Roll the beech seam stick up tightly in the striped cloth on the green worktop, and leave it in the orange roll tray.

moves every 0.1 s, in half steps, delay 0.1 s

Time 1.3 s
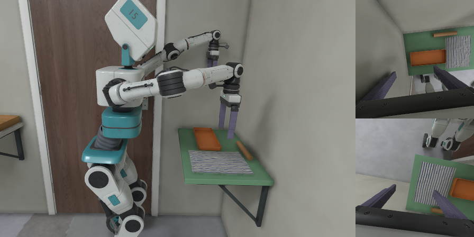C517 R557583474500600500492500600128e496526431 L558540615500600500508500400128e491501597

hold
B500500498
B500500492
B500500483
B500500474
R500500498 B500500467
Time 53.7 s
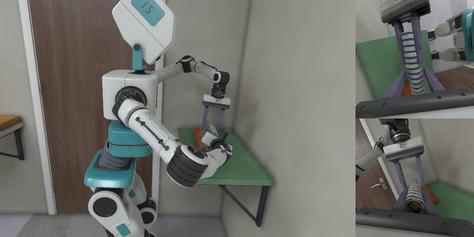C517 R547591501502501600583555498037e509568372 L547594510497600500400497502060e515516575

R500498500502500542500 L504500500500500464500
R498498500502500542500 L504498500498500466495
R498498502500500544500 L504500502498500466500
R500500500500500544500 L504500502500500464491e478470505
R500500500502500542500 L504498500500500464500
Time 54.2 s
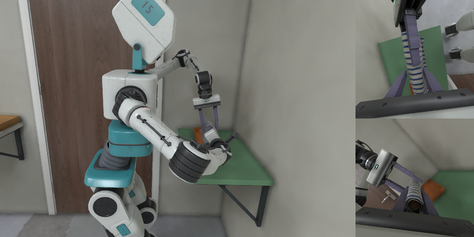C517 R547591501502501600554584499037e511565372 L548594510531595500405531502051e509508579

R500498500502502542500 L504498498500500464497
R500498500500500544500 L504500500500500464500
R500500500500500542500e508482502 L502498500498500466500
R500500500501500524500 L502498500499500480500
L502498500500500494500
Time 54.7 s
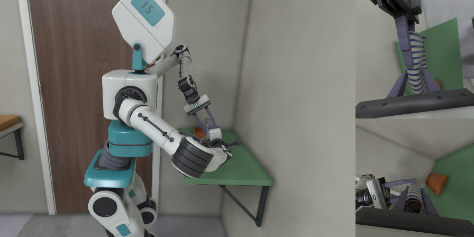C517 R547591501502501600521598499037e512562373 L549594509557582499418557502048e507503576

hold
R500500500500500500500 L500500500500500500474
hold
R500498500
hold
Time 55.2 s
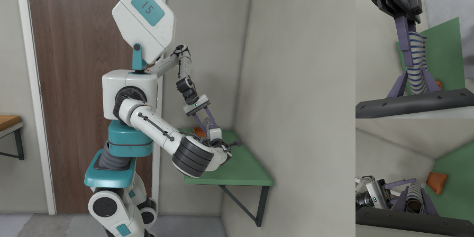C517 R547591501502501600520598499037e512562373 L549594509558582499418558502036e507503576

hold
hold
hold
hold
hold
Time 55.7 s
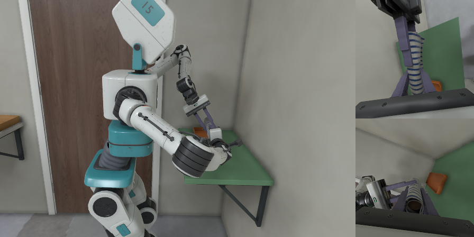C517 R547591501502501600521598499037e512562373 L549594509558582499418558502034e507503576

hold
hold
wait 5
R498500500502500502519
hold
hold
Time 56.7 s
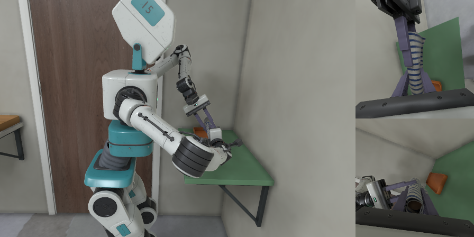C517 R547591501502500600520598499037e512563373 L549594509557582499418557502034e507503576

R500498496 L502500502
R499500488 L500500508
R501500476 L499498518
R500500460 L500498534
R499500446 L503500548500500502500e474502547
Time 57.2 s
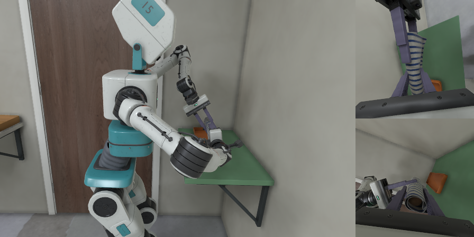C517 R546591497502500600520598500056e509561370 L549594512558582499418558502034e505504581

R499500440 L507506564500500504500e465508562
R499500440 L512510577500500508500e460518572
R499502444 L519516587501498512500e456526576
R499500450 L527520591501498516500e458530568
R500500464 L531524590501498518500e463546566
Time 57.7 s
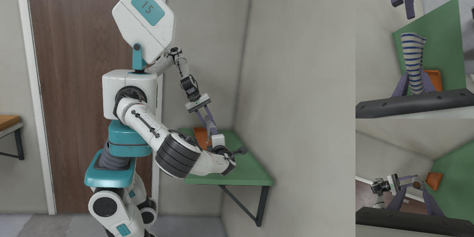C517 R546591482502500600520598500056e500557363 L552597532551586499414551501034e494510600

R499500478 L533526594501498518500e469556558
R499502490 L535528596501498520500e475558549
L533526596501498520500e482552537
L533526594501498520500
R500500500 L533528594501498520500
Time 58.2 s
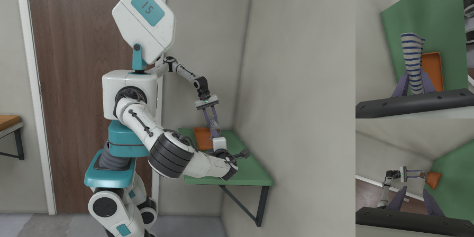C517 R546591477502500600520598500056e499557362 L561605558534594500406534500034e488524612

L533528588501498518500
L528528579501498516500
L521526561501500512500
L516524543502500508500
L509518524502500504500
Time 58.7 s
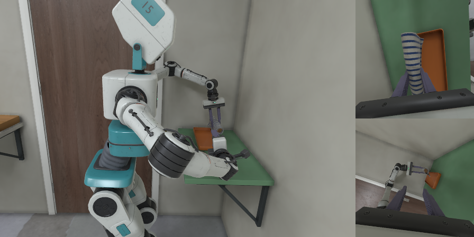C517 R546591477502500600520598500056e499557362 L569612579519598500402519498034e491529612

L505512510
L500506502
hold
hold
L500498500
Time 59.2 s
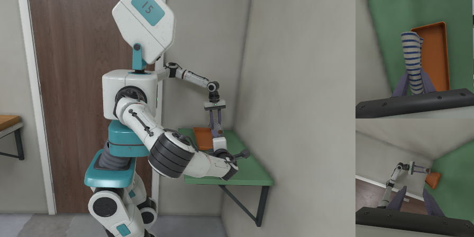C517 R546591477502500600520598500056e499557362 L570615581518598500402518499034e491530612

hold
hold
hold
L500496500
hold
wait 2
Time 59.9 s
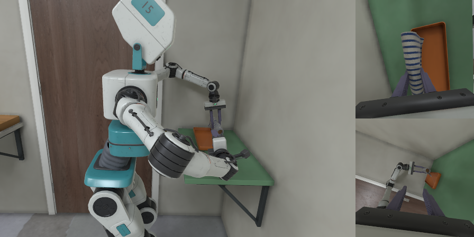C517 R546591477502500600520598500056e499557362 L570615581518598500402518499034e491530612

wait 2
L498508498e504494496
L498518496e506500496
L496532496500498502500e504518502
L490544497e502530506
L480546497e495528510
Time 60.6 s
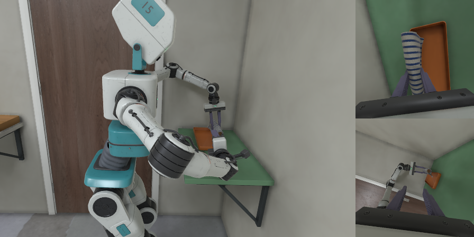C517 R546591477502500600520598500056e499557362 L569620581517599501401517498034e492533612

L472540497e491520511
L464530498500500502500e487510511
L458522498498498504500e481506513
L456516498498500508500
L458514500501500510500
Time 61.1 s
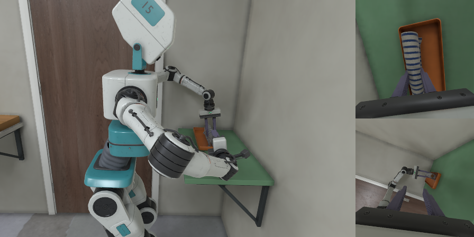C517 R546591477502500600520598500056e499557362 L560629580515599500401515497034e488536615

L460514498501500512500
L466516498499500514500
L474516499499500514500e504514500
L484516499499500512500e508516498
L492512500501500510500e510510495
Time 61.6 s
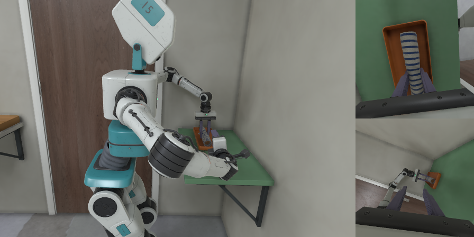C517 R546591477502500600520598500056e499557362 L551634580504600500400504497034e488539615

L496506500500500506520
L498502500
L500502500
hold
hold
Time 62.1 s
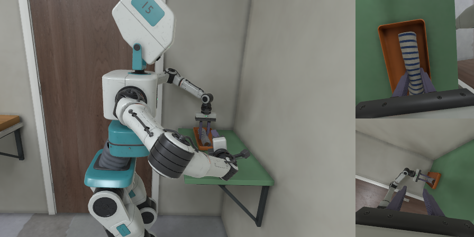C517 R546591477502500600520598500056e499557362 L550635580500600500400500497042e489540615

hold
hold
hold
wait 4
L500492500
L500480500
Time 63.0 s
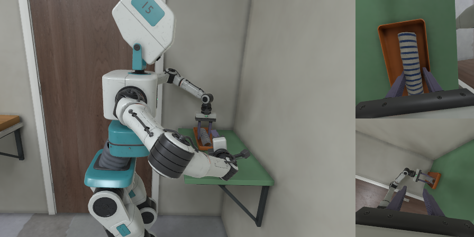C517 R546591477502500600520598500056e499557362 L550635580500600500400500497054e489540615

L500464500
L500450500
L500438500
L498430500
L500434500
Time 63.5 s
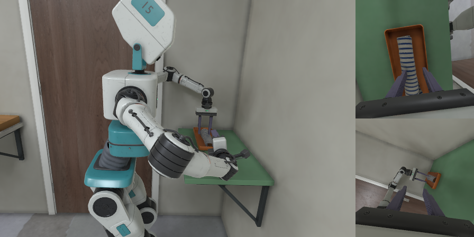C517 R546591477502500600520598500056e499557362 L550622580500600500400500497054e486536616

L500444500e494474498
L500460500e500480496
L500474500
L500488500
hold
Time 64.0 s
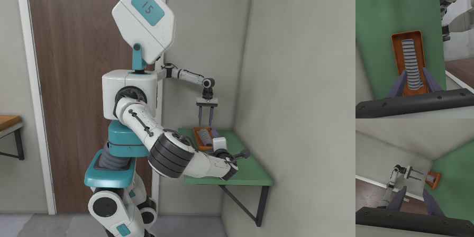C517 R546591477502500600520598500056e499557362 L550610580500600500400500497054e485532616

hold
L504510496500500500503
L506522494500500498511
L509540489500500496500
L513554485500500494517
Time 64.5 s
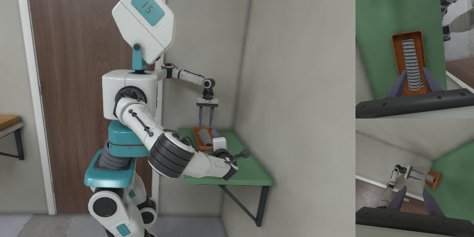C517 R546591477502500600520598500056e499557362 L551613579501600500400501497054e486533616

L513560483502500494500
L511558487502500494500
L510552491500500494500e508512498
L508546496500500492491e506510498
L506538500500500492500
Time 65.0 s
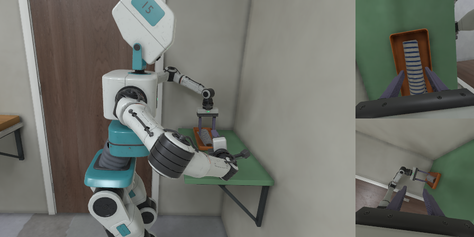C517 R546591477502500600520598500056e499557362 L554629576506600500400506497071e490538614

L506528500500500492480
L506514502500500492500
L506506500500500494475
L506502500500500496500
L504502500
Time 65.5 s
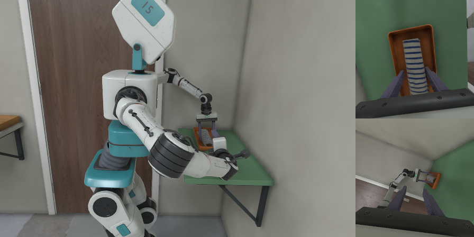C517 R546591477502500600520598500056e499557362 L556634576513599500401513497071e489540615

hold
hold
L500500500500500500473
hold
hold
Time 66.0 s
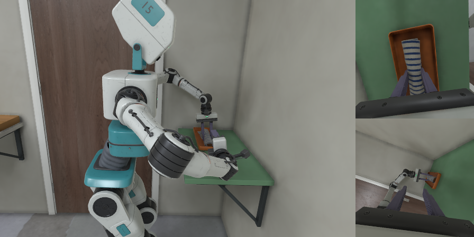C517 R546591477502500600520598500056e499557362 L556634576513599500401513497036e489540615

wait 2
L502494500
L502490500
L502482502500500498500
L502478502
L502480500
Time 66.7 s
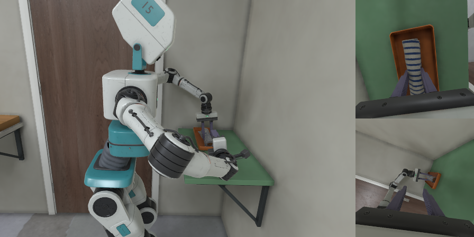C517 R546591477502500600520598500056e499557362 L556632576514599500401514497036e488539615

L500486500
L500492500
hold
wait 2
L498502500
L494506498
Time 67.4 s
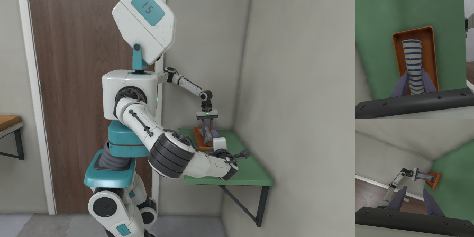C517 R546591477502500600520598500056e499557362 L556629576514599500401514497036e488538615

L486512499500500504500
L480514501501500510500
L476512499501500516500
L474510499501500522500
L476506499499500528500
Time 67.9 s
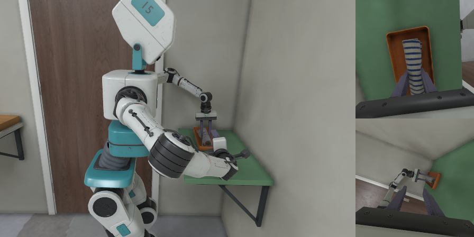C517 R546591477502500600520598500056e499557362 L552633576505600500400505497036e490539614

L482504499500500532500e541498472
L490502501500500532500e546500465
L494502500499500528500e544508466
L496502500501500520500
L498500498501500514511
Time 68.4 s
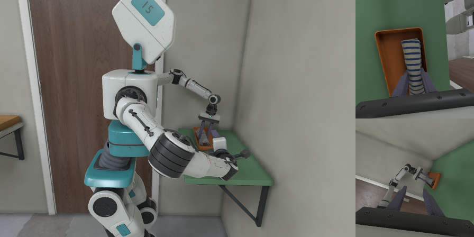C517 R546591477502500600520598500056e499557362 L548634576477597500403477498036e501541606

hold
L500500500
hold
hold
hold
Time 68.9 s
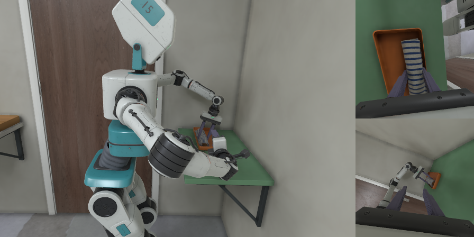C517 R546591477502500600520598500056e499557362 L548634575473596500404473498047e503541605

hold
L502492502
L506480502
L510464499
L514452499
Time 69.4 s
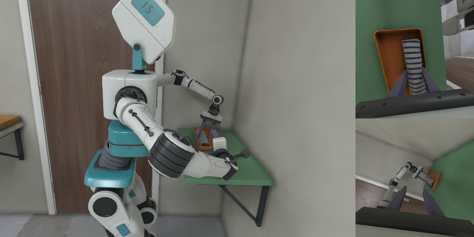C517 R546591477502500600520598500056e499557362 L549631576473596500404473497047e502540605

L518440499e504472492
L520434499e503468490
L518436499e505476490
L514446501e502478492
L510462501
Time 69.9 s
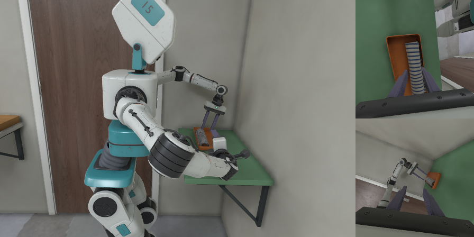C517 R546591477502500600520598500056e499557362 L553614575473596500404473498047e503533603

L506476500
L504488500
hold
hold
hold
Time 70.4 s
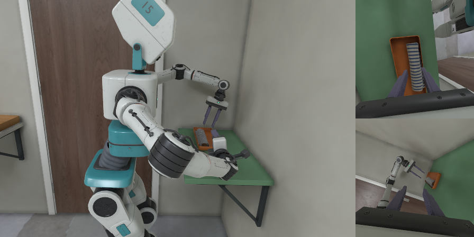C517 R546591477502500600520598500056e499557362 L555610576473596500404473498047e504531602

hold
hold
hold
hold
hold
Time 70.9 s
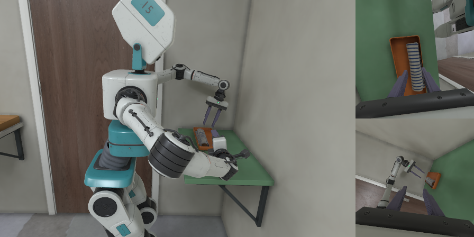C517 R546591477502500600520598500056e499557362 L555610576473596500404473498047e504531602

hold
hold
hold
hold
hold
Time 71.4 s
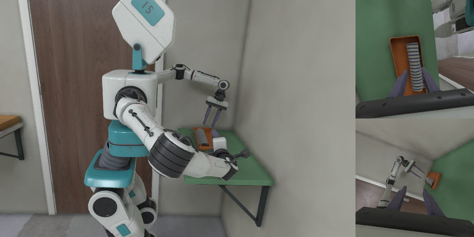C517 R546591477502500600520598500056e499557362 L555610576473596500404473498047e504531602

done
